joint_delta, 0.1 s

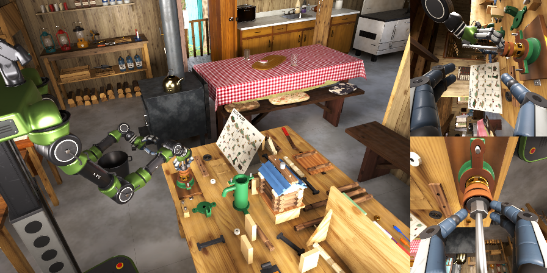R joints -16 21 82 0 -58 -147, 653 -4 155, 5 38 -92, -99 15 0, 40, tips 0 -29 145, 12 29 147, -12 28 147. L joints 17 0 102 43 -86 -68, 574 157 237, 58 -81 -7, -4 6 -100, 81, tips 0 50 145, 12 -49 146, -12 -49 147. Torso joints 719. Base. Camera 77 -1214 1190, 44 72 -54, 83 -56 -7

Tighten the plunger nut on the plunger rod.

R515511484577503396499t500500500i500500500m500501500 L427463381712617646501t500500500i500500500m500500500 B500500500
